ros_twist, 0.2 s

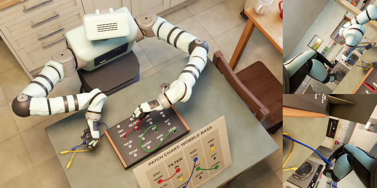R 509 -314 136, 11 -83 -55, 99 9 8, 0, tips 14 29 91, 16 46 92, 6 38 53. L 558 -75 246, 4 -58 -81, 12 81 -58, 12, tips 13 -22 105, 13 -56 106, 5 -37 62. Base. Camera 988 -278 1414, -40 21 -89, 49 87 -2

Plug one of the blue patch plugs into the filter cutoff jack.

right_twist: {linear: {x: 0.000, y: 0.000, z: 0.000}, angular: {x: 0.00, y: 0.00, z: 0.00}}
right_gripper: {position: 0.000}
right_thumb: {thumb_x: 0.000, thumb_y: 0.000, thumb_z: 0.000}
right_index: {index_x: 0.000, index_y: 0.000, index_z: 0.000}
right_middle: {middle_x: 0.000, middle_y: 0.000, middle_z: 0.000}
left_twist: {linear: {x: 0.000, y: 0.000, z: 0.000}, angular: {x: 0.00, y: 0.00, z: 0.00}}
left_gripper: {position: 0.012}
left_thumb: {thumb_x: 0.000, thumb_y: 0.000, thumb_z: 0.000}
left_index: {index_x: 0.000, index_y: 0.000, index_z: 0.000}
left_middle: {middle_x: 0.000, middle_y: 0.000, middle_z: 0.000}
cmd_vel: {linear: {x: 0.000, y: 0.000}, angular: {z: 0.00}}
